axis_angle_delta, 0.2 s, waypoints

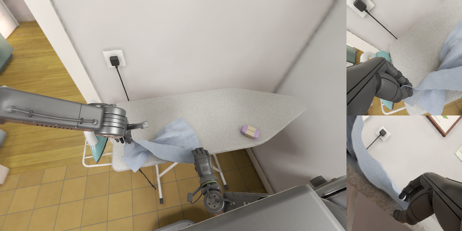R 374 -193 885, 71 -8 -70, 69 -7 72, 20, tips 13 20 104, 18 55 105, 3 50 105, -10 57 102, -23 56 92. L 451 44 1017, -20 -1 -98, -98 -5 20, 0, tips 13 -31 105, 18 -43 106, 3 -38 105, -10 -38 102, -24 -40 92. Camera 125 -23 1533, 59 -18 -79, -29 -96 0

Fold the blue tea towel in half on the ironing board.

right position: -0.3 0.1 0.2; gripper: 1.1; thumb: 0.0 0.5 0.0; index: 0.0 -0.5 0.0; middle: 0.0 -0.5 0.0; ring: 0.0 -0.5 0.0; little: 0.0 -0.5 0.0
left position: 0.0 0.0 0.0; thumb: 0.1 -1.7 -0.6; index: -0.1 1.0 -0.4; middle: 0.1 0.4 -0.2; ring: 0.0 -0.1 0.0; little: 0.0 -0.1 0.0
